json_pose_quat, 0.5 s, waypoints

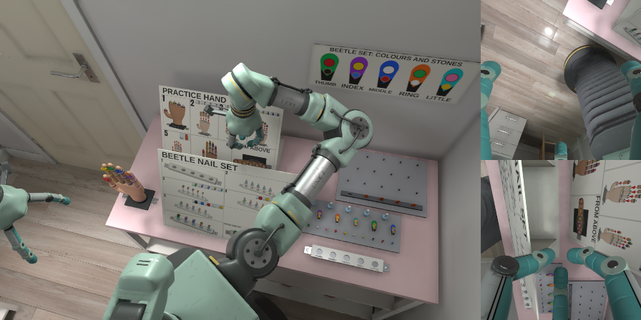R 301 -428 312, 5 3 -100, 4 -100 -3, 17, tips 0 -17 147, 15 9 147, -14 8 147. L 441 98 398, 0 0 -100, 0 -100 0, 142, tips 0 82 147, 71 -41 147, -71 -41 147. Base. Camera -131 -108 1149, 41 -28 -87, -68 -73 -8
{"right": {"position": [0.301, -0.428, 0.312], "rotation": [0.016, -0.999, -0.021, -0.028], "gripper": 0.017, "thumb": [0.000, -0.017, 0.147], "index": [0.015, 0.009, 0.147], "middle": [-0.014, 0.008, 0.147]}, "left": {"position": [0.441, 0.098, 0.398], "rotation": [0.001, -1.000, 0.000, 0.001], "gripper": 0.142, "thumb": [0.000, 0.082, 0.147], "index": [0.071, -0.041, 0.147], "middle": [-0.071, -0.041, 0.147]}, "base": [0.000, 0.000, 0.000]}

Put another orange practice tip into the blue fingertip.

{"right": {"position": [0.172, -0.579, 0.225], "rotation": [0.008, -1.000, -0.025, -0.014], "gripper": 0.018}, "left": {"position": [0.441, 0.099, 0.398]}}
